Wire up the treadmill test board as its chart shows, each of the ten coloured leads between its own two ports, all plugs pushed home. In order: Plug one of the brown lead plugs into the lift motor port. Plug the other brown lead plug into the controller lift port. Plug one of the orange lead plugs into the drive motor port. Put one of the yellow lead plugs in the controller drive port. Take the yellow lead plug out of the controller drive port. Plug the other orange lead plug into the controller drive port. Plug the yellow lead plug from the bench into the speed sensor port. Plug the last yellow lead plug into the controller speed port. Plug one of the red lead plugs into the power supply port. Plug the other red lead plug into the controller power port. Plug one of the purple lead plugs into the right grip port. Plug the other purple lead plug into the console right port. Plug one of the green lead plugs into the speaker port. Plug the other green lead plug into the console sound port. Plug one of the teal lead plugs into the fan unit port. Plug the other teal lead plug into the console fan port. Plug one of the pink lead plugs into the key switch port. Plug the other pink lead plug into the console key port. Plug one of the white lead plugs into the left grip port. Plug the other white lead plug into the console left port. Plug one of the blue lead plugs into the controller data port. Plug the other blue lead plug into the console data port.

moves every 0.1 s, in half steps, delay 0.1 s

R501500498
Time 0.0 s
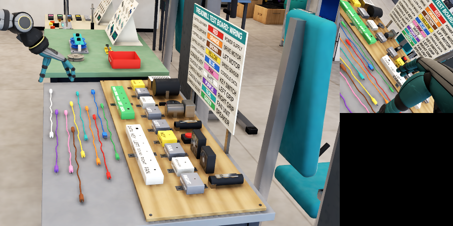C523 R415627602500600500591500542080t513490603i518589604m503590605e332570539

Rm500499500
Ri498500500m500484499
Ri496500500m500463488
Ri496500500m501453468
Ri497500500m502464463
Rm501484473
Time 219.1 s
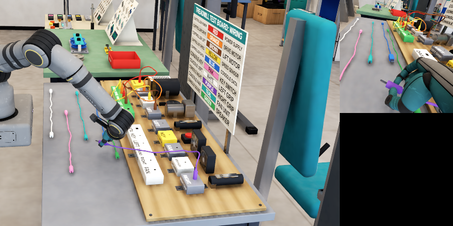C523 R455681596449584517533501595002t515528590i515548592m506538553e416590558

R510446492466502457500
R511434490456500446500
R514432490451498439500t501512494i503488492
R524430489449496435500t501514492i503486490
R539432487448496432500t502516491i504484489
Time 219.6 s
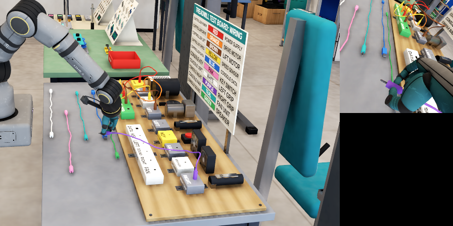C523 R458671594477597496535513593002t515528590i515548592m506538553e405571565

R564434481449494430500t502518489i504483487
R585438473452492430500t501515492i503486490
R600444461456490427500t500510495i502490493m500501499
R604454452461488426500t501512494i503488492m500500499
R583476439473490426500t502514493i502486491
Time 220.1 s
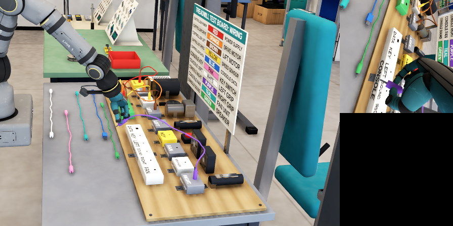C523 R475657588531586460542525587002t514528590i517547592m506538552e392559576

R562498428484490428500t503517490i502484488
R547524426496494431500t503519489i504483487m500500501
R544546431505496435500t503521487i505481485
R551564449512498446500
R561574470512500463500
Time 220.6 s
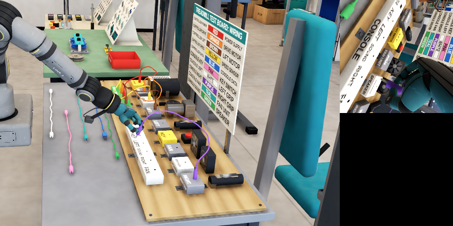C523 R489659574569558457546511588002t515528590i515547592m506538553e392571551

R559572490509500478500
R547568501
R528554504502500497500
R514538504
R503522502t502518489i504483487
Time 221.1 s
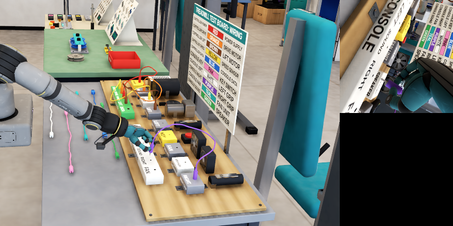C523 R499671572576551459547500588002t515528590i515547592m506538553e397596537

Rt501514492i503486490m500500499
Rt501510495i502490493
Rt501509495i502490494
hold
hold
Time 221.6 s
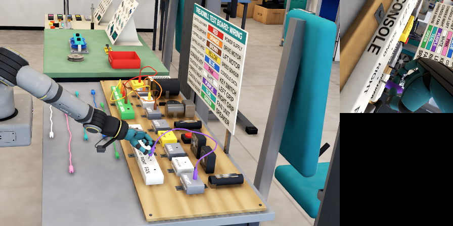C523 R499673572576551459547500588002t515528591i518547592m506538552e399598537

R502500501
hold
hold
hold
hold
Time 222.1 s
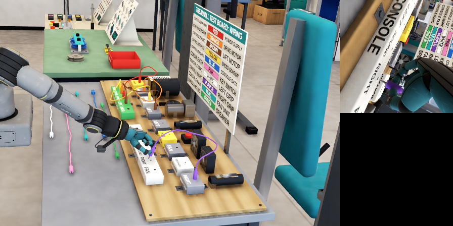C523 R499673572576551459547500588002t514528590i518547592m506538552e399599537

R506502502498500496500
R510504504496500491500
R511510505496500491500
R506512502497500493500
R500512500
